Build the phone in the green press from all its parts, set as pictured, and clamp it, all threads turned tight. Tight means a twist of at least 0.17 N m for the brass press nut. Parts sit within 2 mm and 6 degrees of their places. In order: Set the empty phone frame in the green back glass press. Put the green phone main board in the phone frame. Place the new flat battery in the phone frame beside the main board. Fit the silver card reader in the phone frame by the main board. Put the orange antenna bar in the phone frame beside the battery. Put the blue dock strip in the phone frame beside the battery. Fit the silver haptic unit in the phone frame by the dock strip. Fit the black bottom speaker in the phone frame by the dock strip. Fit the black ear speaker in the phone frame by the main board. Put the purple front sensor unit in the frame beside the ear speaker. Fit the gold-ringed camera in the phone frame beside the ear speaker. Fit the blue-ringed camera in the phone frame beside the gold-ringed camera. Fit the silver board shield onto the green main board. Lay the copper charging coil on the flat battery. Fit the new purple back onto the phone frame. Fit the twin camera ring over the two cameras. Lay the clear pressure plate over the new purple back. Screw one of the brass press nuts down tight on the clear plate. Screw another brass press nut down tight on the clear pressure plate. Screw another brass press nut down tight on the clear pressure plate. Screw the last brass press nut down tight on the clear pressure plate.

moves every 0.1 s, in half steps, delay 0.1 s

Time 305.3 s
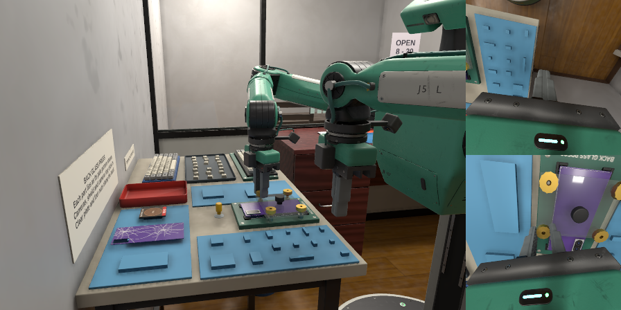C516 R517584451499600500531500405023e529513541 L545561374499600500516500401000e602507301

R501498502501616502500e503484495
R501498504500614500500
R501498504500616500500e505480495
R501498504500616500500
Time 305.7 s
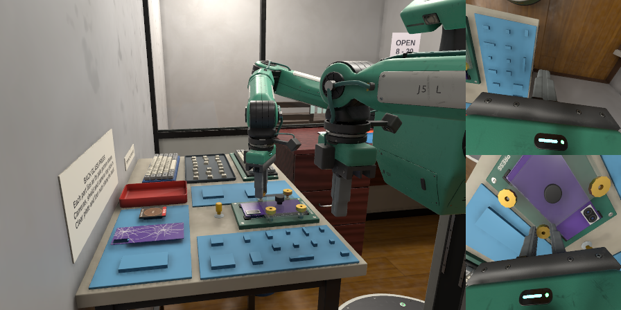C516 R517584450499600500451500413022e529510540 L545561374499600500516500401000e602507301

R501498504500616500500
R501498504500614500500e506476492
R502498506500616500500
R502498506500616500500
